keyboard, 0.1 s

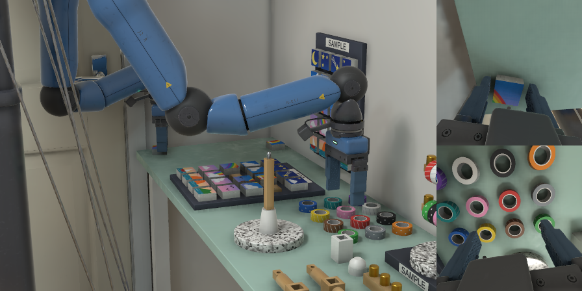R 254 491 1424, 0 100 0, 32 0 -95, 94. L -167 543 2008, 0 100 0, 4 0 -100, 56. Base. Camera 568, 0 26 96, 100 1 0

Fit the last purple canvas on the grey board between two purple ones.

L> f3
